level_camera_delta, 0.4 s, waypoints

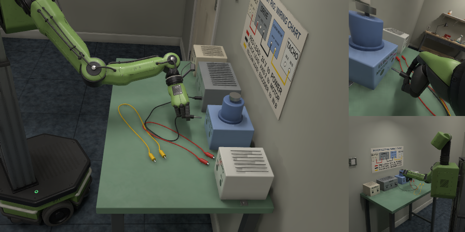R 120 799 1048, 30 94 -14, 6 -17 -98, 3, tips 18 34 106, 19 57 108, 7 46 62, -10 43 56. Base. Camera 857, 5 60 80, 100 -9 0

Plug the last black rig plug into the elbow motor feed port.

R500525500499500500497t501507497i502491495m500500500r500500500 B500500500
